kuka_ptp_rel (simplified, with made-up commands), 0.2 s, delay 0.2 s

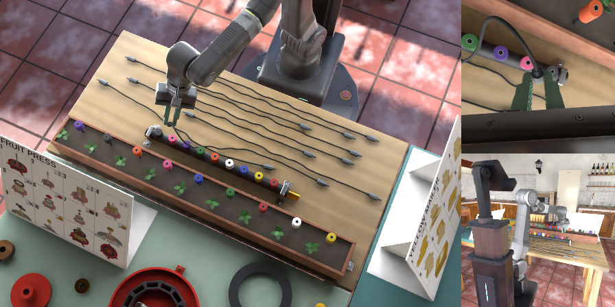R joints 22 21 78 4 54 -47, 554 -261 128, 44 -12 -89, 32 -90 28, 15. Torso joints 216. Base. Camera 1107 189 1519, -34 -16 -92, -36 93 -3

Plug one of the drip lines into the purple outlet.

PTP_REL {A1 -1.34, A2 -1.24, A3 2.59, A4 2.84, A5 -4.75, A6 5.95}
GRIP(0.0)
